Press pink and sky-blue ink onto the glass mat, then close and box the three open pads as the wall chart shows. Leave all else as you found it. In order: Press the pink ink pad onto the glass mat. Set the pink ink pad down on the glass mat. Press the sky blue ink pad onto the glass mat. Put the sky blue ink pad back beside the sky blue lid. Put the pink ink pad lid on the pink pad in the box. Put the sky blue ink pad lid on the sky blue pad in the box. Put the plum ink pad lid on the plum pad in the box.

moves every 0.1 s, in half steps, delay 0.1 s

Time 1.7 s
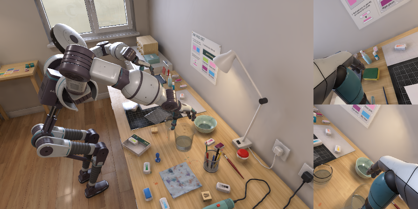C536 R528695471500600501582500557119t521486652i530630654m506630655e419577424 L467693620500600500418500442119t522514652i530370654m506370654e372653693

hold
R500496500 L500496500e501510498
R500486500e503476512 L500486500e504526495
R500472500e505458521 L500474500e504530491
R500462500e505448521 L500464500e505522486
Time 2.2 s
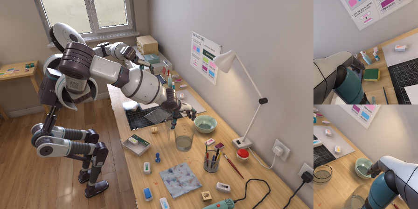C536 R528693471500600501582499557119t521486652i530630654m506630655e419575425 L467691620500600500418500442119t522514652i530370654m506370654e372655693

R499452502e503444520 L498452499e506512485
R500446500e499440522 L498444499501500498500e506504485
R501450498501500498500e500446517 L500450500e505496486
R500458500e500452510 L500458500e502490487
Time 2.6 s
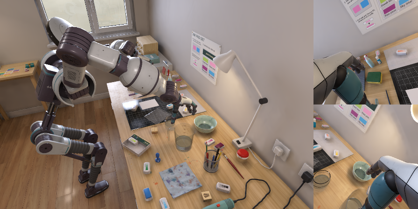C536 R528682471500600501582499557119t521486652i530630654m506630655e419563430 L467680620501600500418500442119t522514652i530370654m506370654e373658690

R500460500e501454508 L500462500e502486487
R500458500e501454508 L502460501e502484487
R500458500e503454510 L500458500e502482487
R500458500e503454510 L500456500e502482487
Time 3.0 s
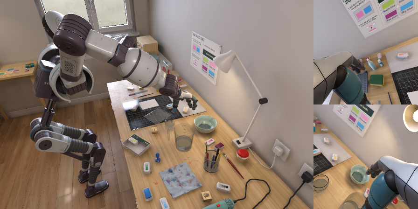C536 R528673471501600501582499557119t521486652i530630654m506630655e419552432 L467671620501600500418500442119t522514652i530370654m506370654e374655687

R500458500e503454510 L500458500e502482487
R500458500e501454508 L500460500e502480487
R500458500e501454508 L500458500e501482486
R500458500e503454510 L500456500e501482486
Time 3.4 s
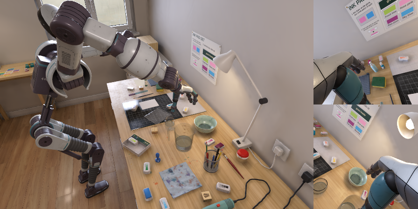C536 R528664471501600501582499557119t521486652i530630654m506630655e419542434 L467662620501600500418500442119t522514652i530370654m506370654e374651685

R500458500e503452510 L500460500e502484484
R500460500e505452511 L501462498e501486481
R500464500e507454510 L501466498e500490480
R500476500499500502500e513460507 L500476500e495496479
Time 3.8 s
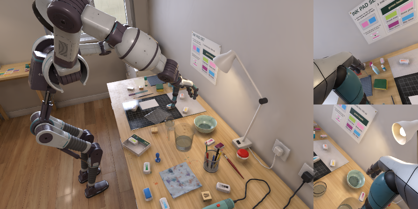C536 R528655471501600501582499557119t521486652i530630654m506630655e420532436 L467653620501600500418500442119t522514652i530370654m506370654e374648681

R500488500e514472508 Le496514478
R502500501e510486510 L500502500499500502500e501522481
Re504498508 Le504516491
R500498500
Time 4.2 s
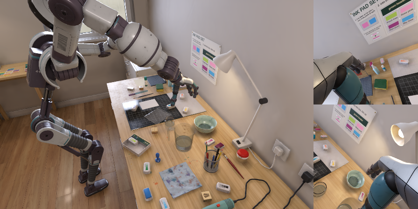C536 R528653471500600501582500557119t521486652i530630654m506630655e423526438 L467652620500600499418499442119t522514652i530370654m506370654e373650677

hold
hold
B500501502
B502503510
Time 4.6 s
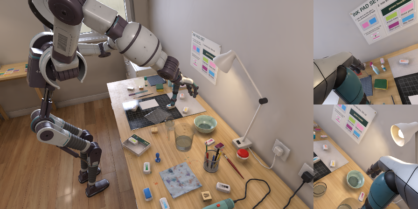C536 R528653471500600501582499557119t521486652i530630654m506630655e422526438 L467651620500600499418499442119t522514652i530370654m506370654e374651677

B504505524
B506509538
B508513551
B509515560
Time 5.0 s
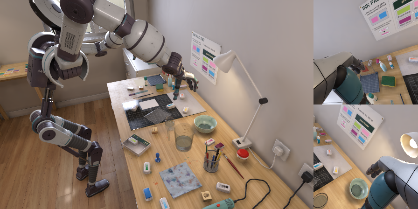C536 R532653491500600501577499564119t521486652i530630654m506630655e428526447 L459651635500600500423500436119t522514652i530370654m506370654e364650682

B510517568
B511518572
B511518574
B511518573
